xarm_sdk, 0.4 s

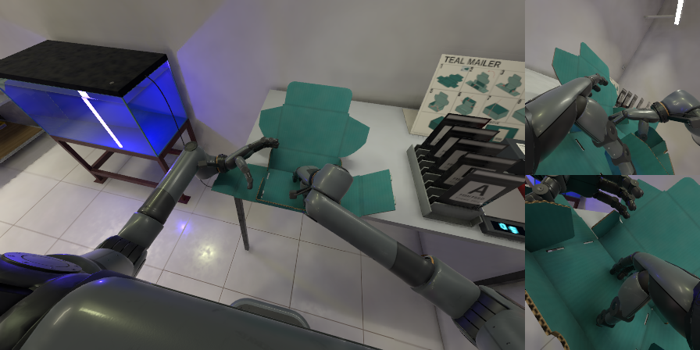R 517 -24 797, 2 0 -100, 93 36 1, 82, tips 15 -4 123, 28 94 125, 6 94 124, -17 95 121. L 530 101 874, -29 -95 -13, -85 32 -42, 96, tips 17 37 107, 32 -130 106, 6 -130 107, -20 -130 104. Base. Camera 120 17 1369, 59 14 -79, 23 -97 0
right.set_servo_cartesian([516.7, -24.3, 797.4, 179.2, 0.3, 111.0])
right.set_gripper_position(722)
right.move_thumb(15.0, -3.7, 123.0)
right.move_index(27.9, 94.5, 124.9)
right.move_middle(5.6, 94.2, 123.6)
right.move_ring(-16.9, 95.1, 121.3)
left.set_servo_cartesian([530.4, 101.4, 874.4, -107.5, -64.2, 178.9])
left.set_gripper_position(850)
left.move_thumb(17.3, 36.8, 106.5)
left.move_index(31.8, -129.5, 106.5)
left.move_middle(5.6, -130.2, 107.3)
left.move_ring(-20.5, -130.3, 104.4)
base.move(0.0, 0.0, 0.0)

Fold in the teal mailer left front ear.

right.set_servo_cartesian([515.1, -26.7, 782.4, 179.0, 0.4, 111.0])
right.set_gripper_position(697)
right.move_thumb(17.0, -1.0, 123.4)
right.move_index(27.8, 94.1, 124.9)
right.move_middle(5.6, 94.4, 124.6)
right.move_ring(-16.7, 95.3, 121.3)
left.set_servo_cartesian([531.7, 100.9, 867.0, -107.6, -64.3, 179.0])
left.set_gripper_position(848)
left.move_thumb(17.4, 36.7, 106.6)
left.move_index(31.3, -130.0, 106.1)
left.move_middle(5.6, -130.3, 107.2)
left.move_ring(-20.6, -130.9, 103.6)
